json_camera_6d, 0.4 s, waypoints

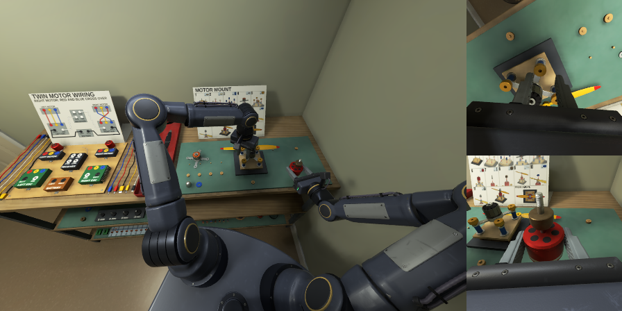R 278 57 698, -26 -57 78, 96 -21 17, 57. L 47 -5 734, 0 62 79, -89 -36 28, 34. Base. Head 20 52. Camera 715, 0 -62 -79
{"right": {"position": [0.278, 0.057, 0.698], "rotation": [-0.071, -0.794, -0.603, 0.962, -0.214, 0.169], "gripper": 0.057}, "left": {"position": [0.047, -0.005, 0.734], "rotation": [-0.459, 0.697, -0.551, -0.888, -0.363, 0.281], "gripper": 0.034}, "base": [0.000, 0.000, 0.000], "head": [0.352, 0.901]}

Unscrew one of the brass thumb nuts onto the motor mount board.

{"right": {"position": [0.278, 0.056, 0.697], "rotation": [-0.072, -0.793, -0.605, 0.962, -0.215, 0.168], "gripper": 0.047}, "left": {"position": [0.055, -0.002, 0.733], "rotation": [-0.527, 0.668, -0.525, -0.850, -0.412, 0.330], "gripper": 0.034}, "base": [0.000, 0.000, 0.000], "head": [0.350, 0.901]}
